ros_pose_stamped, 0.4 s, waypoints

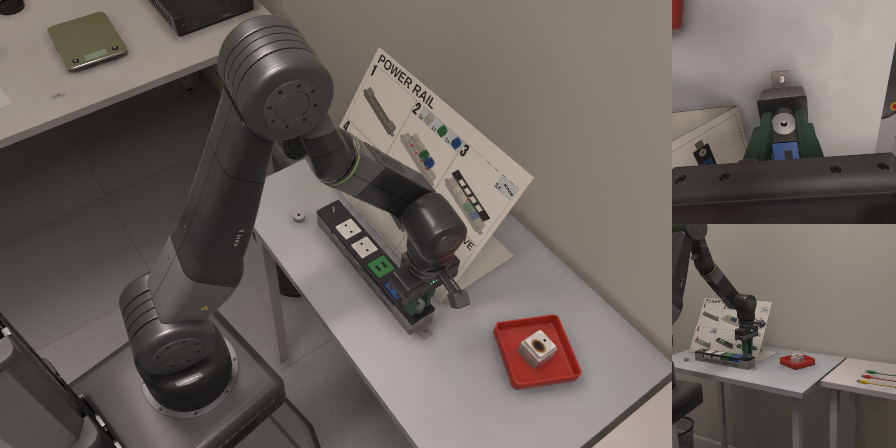R 425 -193 64, 0 0 -100, -98 18 0, 22. Camera -56 -481 1005, 42 44 -80, 72 -69 0
pose: {position: {x: 0.4251, y: -0.1928, z: 0.0637}, orientation: {x: 0.639, y: -0.769, z: -0.001, w: 0.000}}
gripper: {position: 0.0222}

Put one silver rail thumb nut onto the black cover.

pose: {position: {x: 0.4251, y: -0.1939, z: 0.0632}, orientation: {x: 0.256, y: -0.967, z: -0.002, w: 0.001}}
gripper: {position: 0.0011}
